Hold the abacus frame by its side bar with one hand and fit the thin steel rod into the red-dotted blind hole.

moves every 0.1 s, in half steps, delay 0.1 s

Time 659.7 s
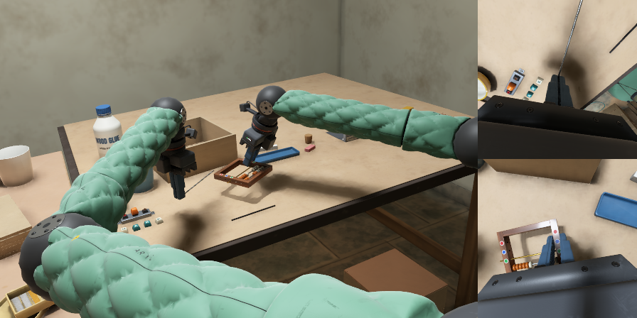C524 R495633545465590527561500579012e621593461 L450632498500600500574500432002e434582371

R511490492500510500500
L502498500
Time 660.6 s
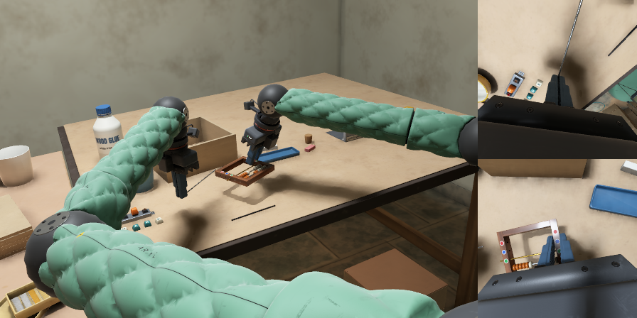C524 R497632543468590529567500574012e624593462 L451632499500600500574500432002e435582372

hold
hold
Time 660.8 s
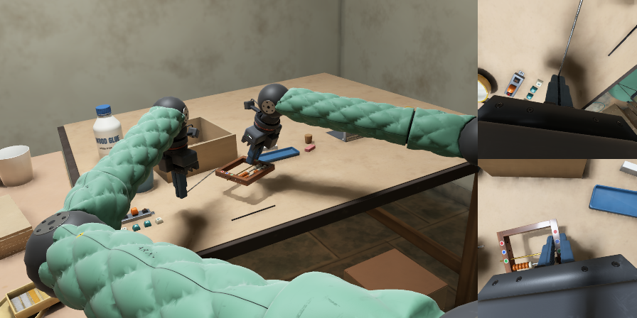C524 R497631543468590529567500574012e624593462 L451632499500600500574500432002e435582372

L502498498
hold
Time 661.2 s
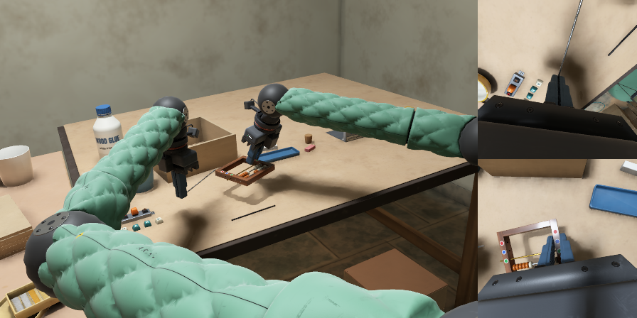C524 R497631543468590529567500574012e624593462 L451632498500600500574500432002e435582372

L503496495488500512500
L503498495484500514500
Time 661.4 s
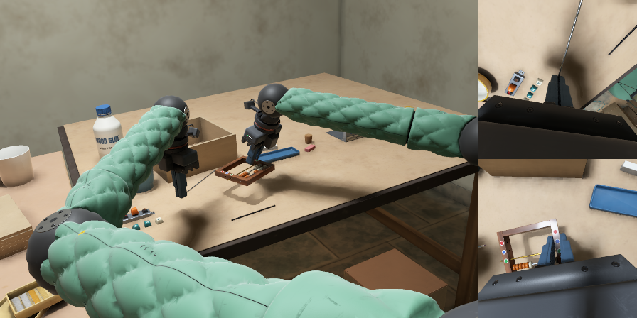C524 R497631543468590529567500574012e624593462 L451632498498600498574500432002e436581373

L504496497484500514500
L501494496488500512500
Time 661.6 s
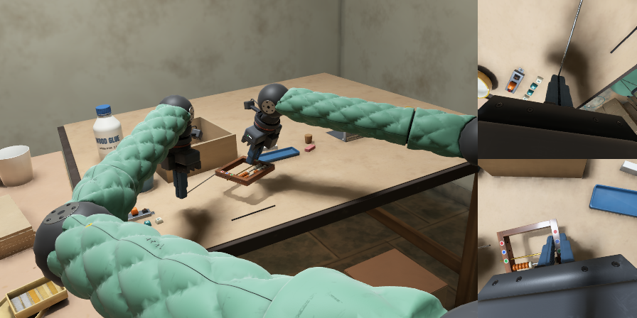C524 R497631543468590529567500574012e624593462 L451632498493599492574500432002e438580376

L504494499493500507500
L508496503e528494528
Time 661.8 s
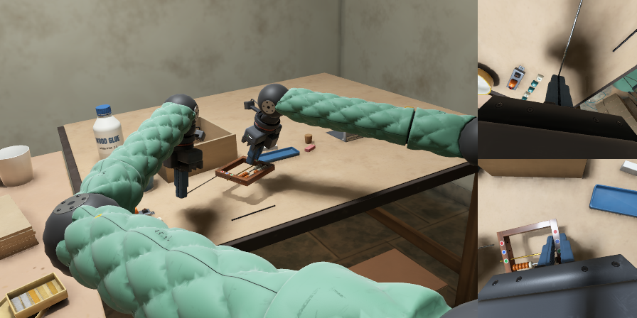C524 R497631543468590529567500574012e624593462 L451632498489599488574500432002e440579378

hold
L504496501
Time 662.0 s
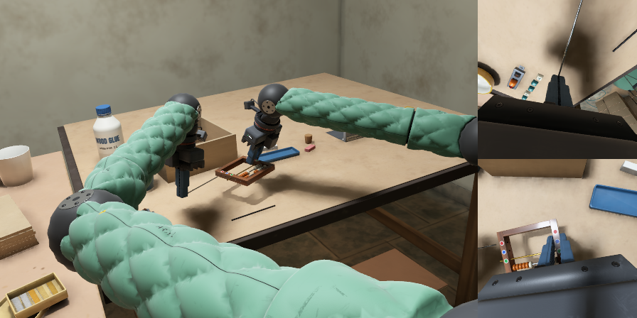C524 R497631543468590529567500574012e624593462 L451632498488598486574500432002e441578379

hold
hold
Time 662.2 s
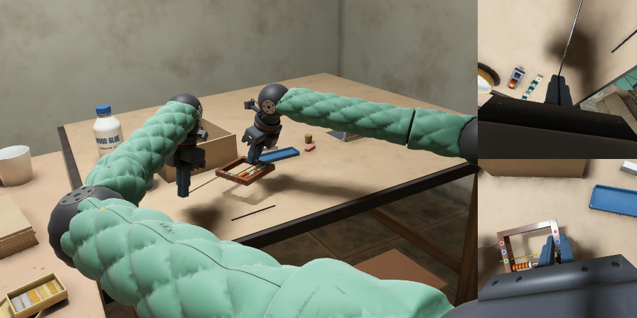C524 R497631543468590529567500574012e624593462 L452632498488598486574500432002e441577379

hold
L504496501
L507496505
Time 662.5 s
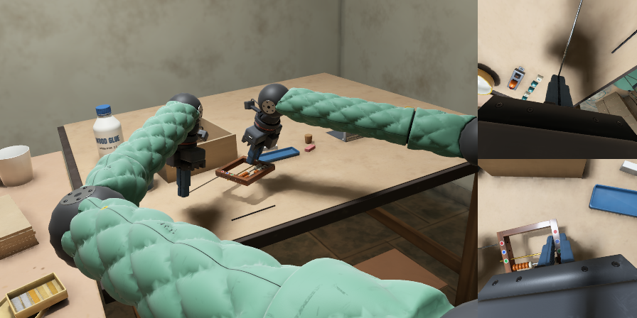C524 R497631543468590529567500574012e624593462 L452632499488598486574500432002e441577379

L511496507
L511496508
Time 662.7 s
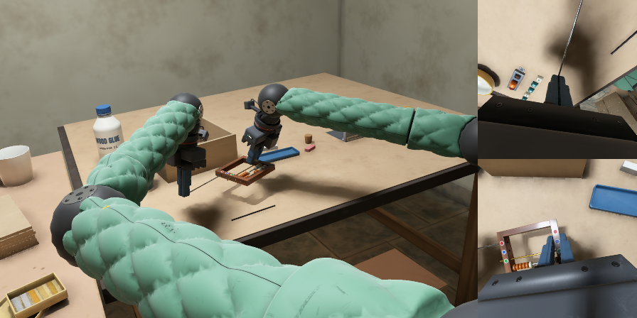C524 R497631543468590529567500574012e624593462 L452632499488598486574500432002e442577380

L514496510
L511496508
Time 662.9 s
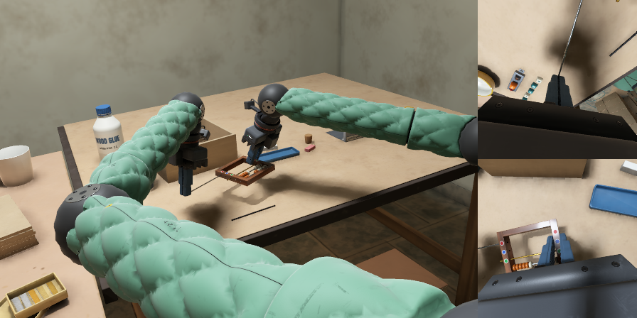C524 R497631543468590529567500574012e624593462 L453632500488598486574500432002e443577381

L507496505
hold
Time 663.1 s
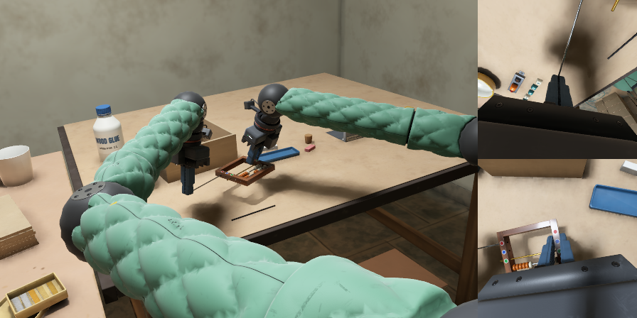C524 R497631543468590529567500574012e624593462 L454632502488598486574500432002e444577382

L502496498
hold
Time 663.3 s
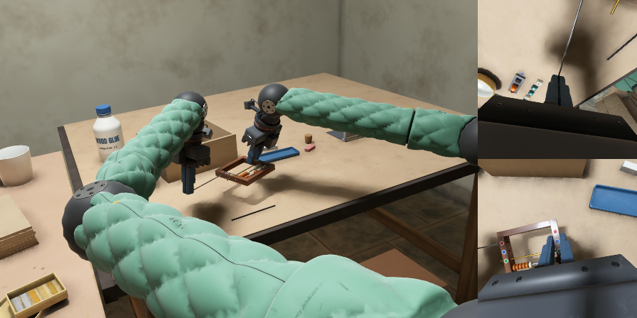C524 R497631543468590529567500574012e624593462 L455632502488598486574500432002e444577382

L504496497
L509496507
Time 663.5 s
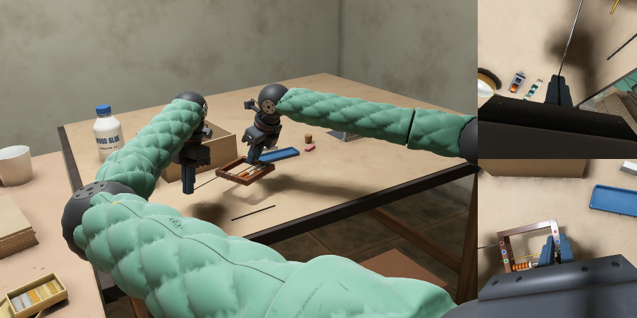C524 R497631543468590529567500574012e624593462 L455632502488598486574500432002e444577382

L518496516
L531496530
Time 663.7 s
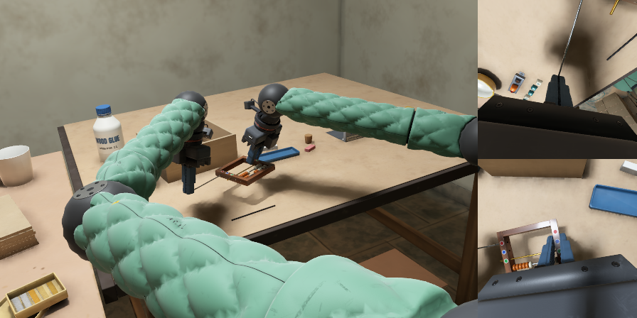C524 R497631543468590529567500574012e624593462 L455631502488598486574500432002e445577383

L540496539
L545496544
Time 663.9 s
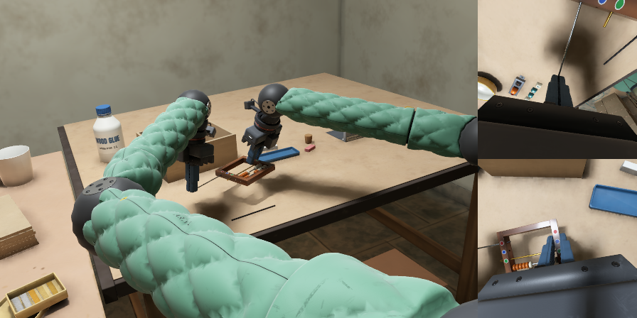C524 R497631543468590529567500574012e624593462 L458631505488598486574500432002e448577386

L544496542500500502500
R502494498 L540496537
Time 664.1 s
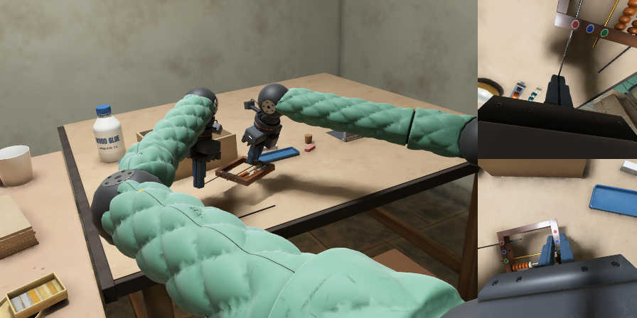C524 R497631543468590529567500574012e624593462 L462631510488598486574500432002e454576390

L533496532
L525496523
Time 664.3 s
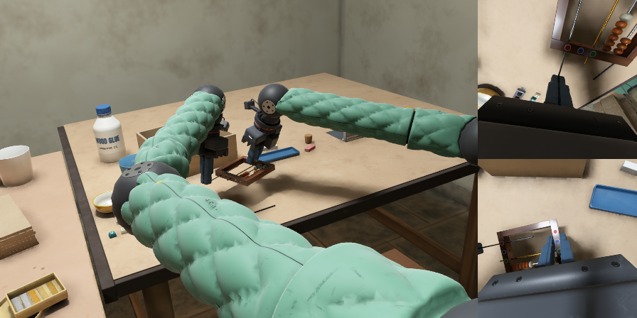C524 R497631543468590529567500574012e624593462 L466631514487598486574500433002e460575395

L518496514
L509496505
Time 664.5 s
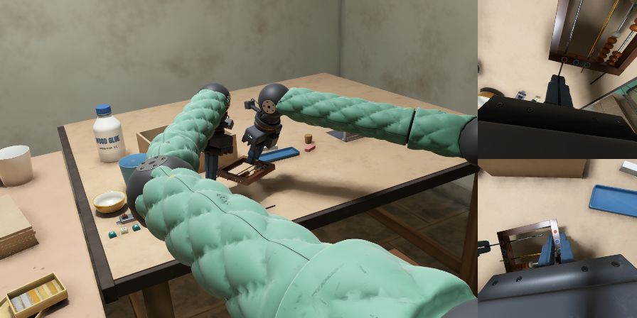C524 R497631543468590529567500574012e624593462 L469631518487598486574500432002e465575397

L507496503
hold
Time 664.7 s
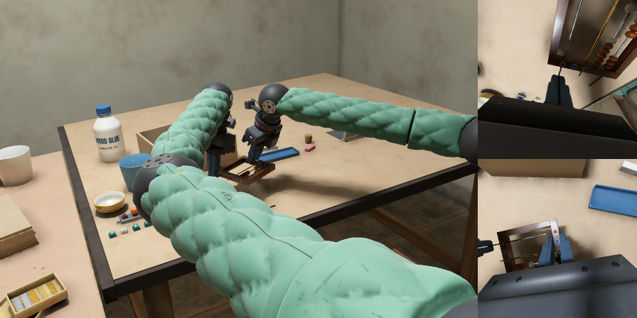C524 R497631543468590529567500574012e624593462 L470631518487598486574500432002e466575398

hold
hold
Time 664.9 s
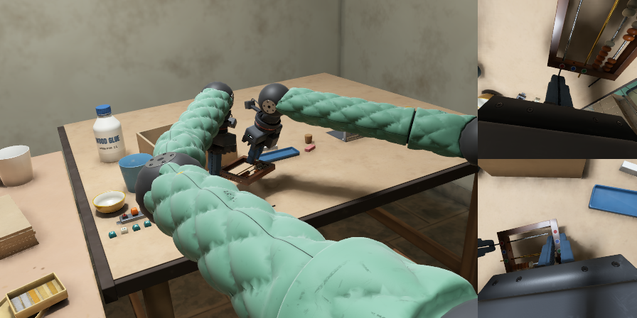C524 R497631543468590529567500574012e624593462 L471631519487598486574500432002e467575399

hold
L502496498
L504496501
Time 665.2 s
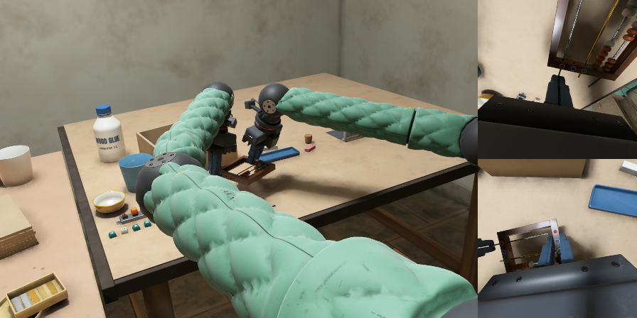C524 R497631543468590529567500574012e624593462 L471631519487598486574500432002e467575399

L507496503
L508498503
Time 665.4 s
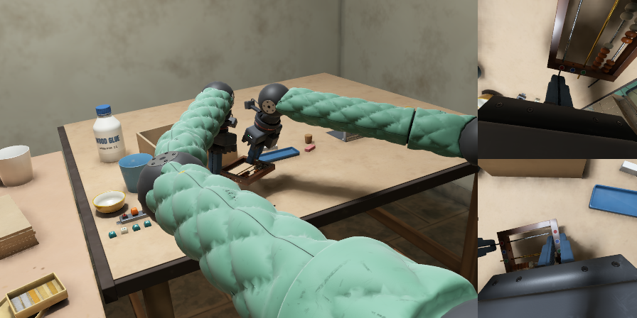C524 R497631543468590529567500574012e624593462 L471631520487598486574500432002e468575399

L506496501
L506496501
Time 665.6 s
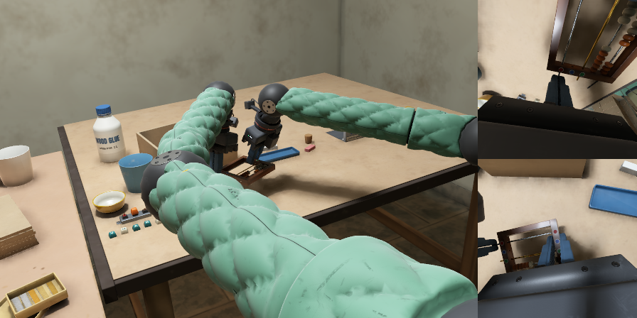C524 R497631543468590529567500574012e624593462 L472631520487598486574500432002e469574400

L507496503
L508496503
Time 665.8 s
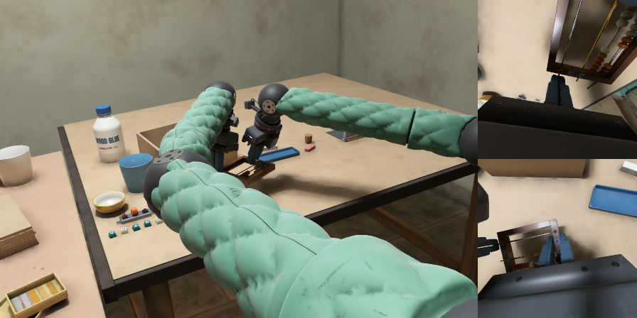C524 R497631543468590529567500574012e624593462 L472631521487598486574500432002e470574400

L508496503
L507496503
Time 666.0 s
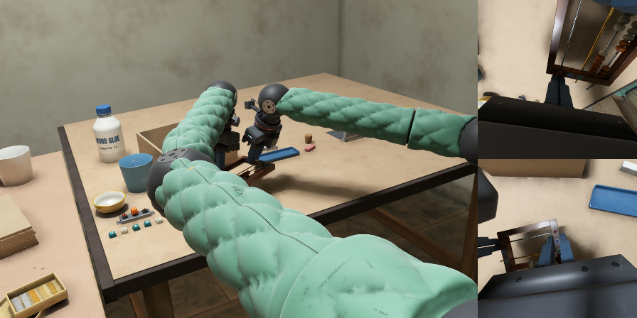C524 R497631543468590529567500574012e624593462 L473631522487598486574500432002e471574401

hold
hold
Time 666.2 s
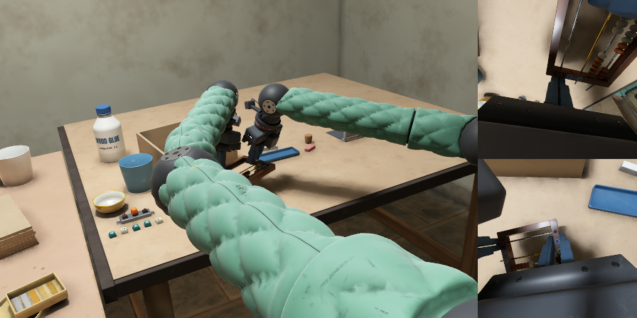C524 R497631543468590530568500574012e624593462 L474631522487598486574500432002e472574402

hold
L501496496500500500513
hold
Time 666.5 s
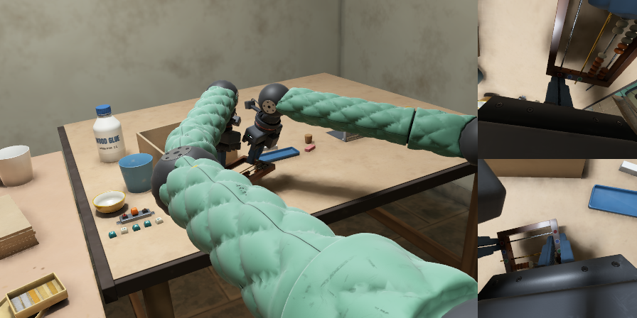C524 R497631543468590530568500574012e624593462 L474631522487598486574500432002e472574402

hold
hold
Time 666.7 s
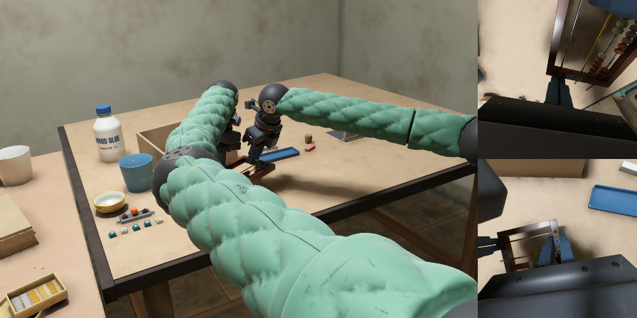C524 R497631543468590530568500574012e624593462 L474631522487598486574500432002e473574402

hold
hold
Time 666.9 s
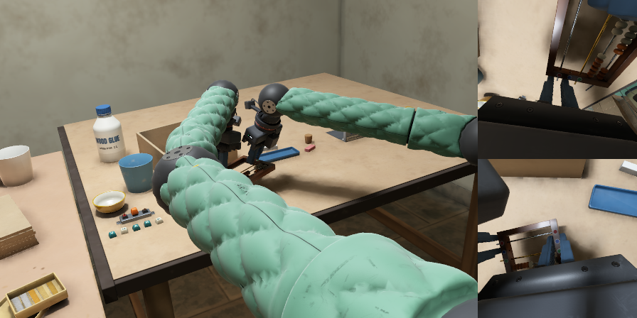C524 R497631543468590529568500574012e624593462 L474631522487598486574500432015e473574402

L497494490
L490488483
R498500498500498500500 L481478466e482494490
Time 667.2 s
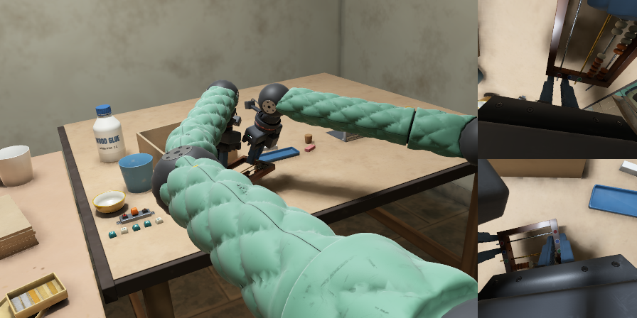C524 R497631543468590529567500574012e624593462 L474631522487598486574500432015e472574402

R496508501500496500500 L474468445e452498473
R494520503500492500500 L474464433e440504462
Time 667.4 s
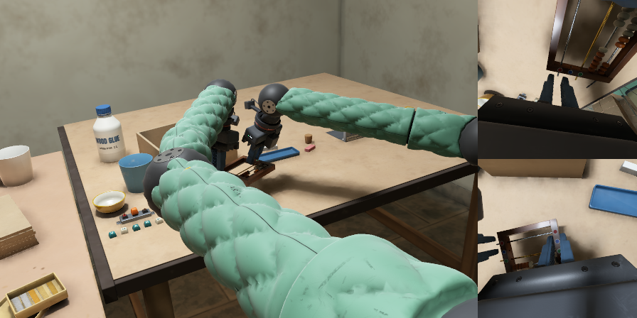C524 R497631543467590529567500574012e624593462 L472630520487598486574500432015e468573399

R493530505500488500500 L483472438e455512468
R493540509500486502500 L492480457e480506485
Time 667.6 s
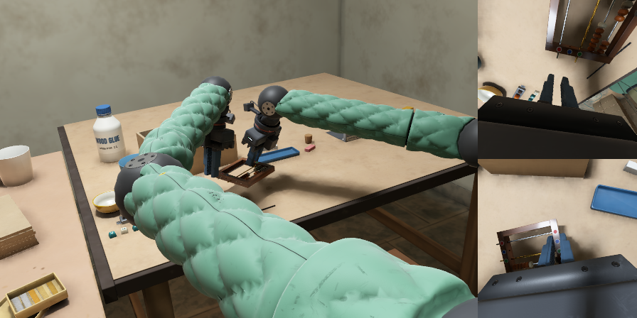C524 R496634544467590528565500576012e623594462 L469626513486598486574501432015e458573394

R495546509500488502500 L499490478500500498500
R497540505500492500500
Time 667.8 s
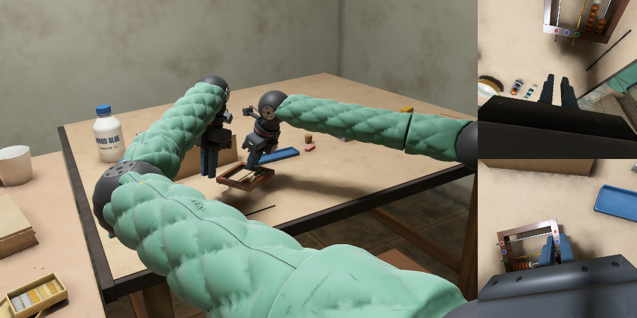C524 R496638545465590527561500579012e622595461 L468624508486598486574501432015e453573390

R498528500500496500500
R500516498
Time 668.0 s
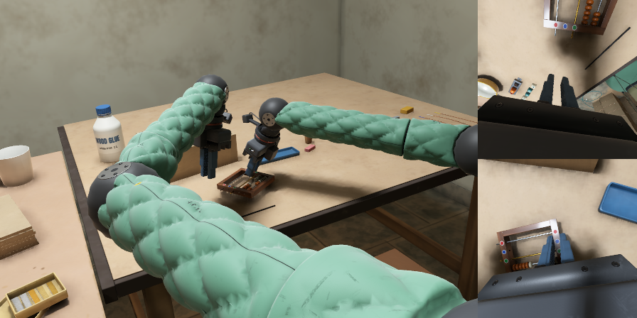C524 R495643546464590525559500581012e620597460 L468624508487598486574500432015e452573389

R502508498 L502494498
hold
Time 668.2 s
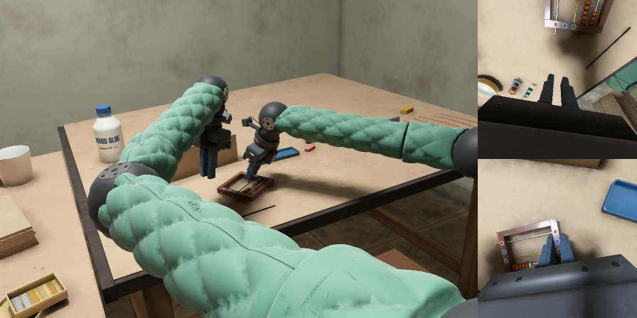C524 R495646546464590525558500581012e620598460 L468624508487598486574500432015e452573389

hold
R502498498 L500498498
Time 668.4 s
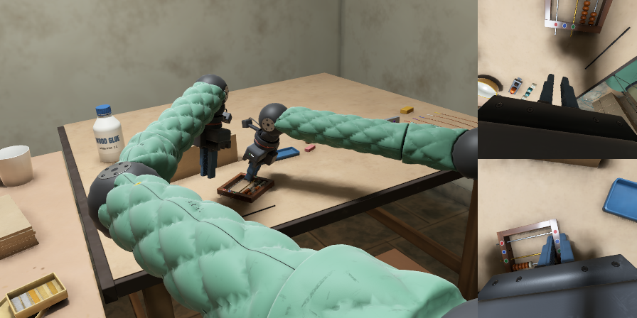C524 R495646546464590525558500581012e620599459 L468624508487598486574500432015e452573389

hold
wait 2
R502498498500498500516
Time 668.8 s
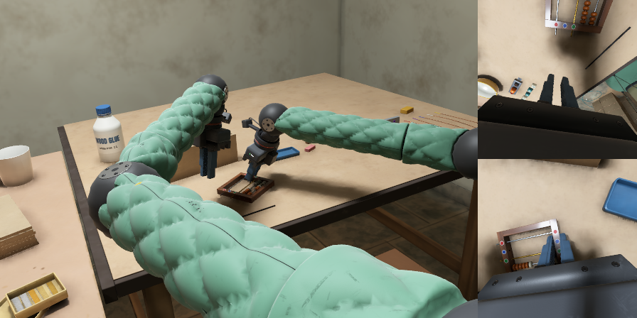C524 R495646546464590525558500581012e620599459 L468624508487598486574500432015e452573389

hold
hold
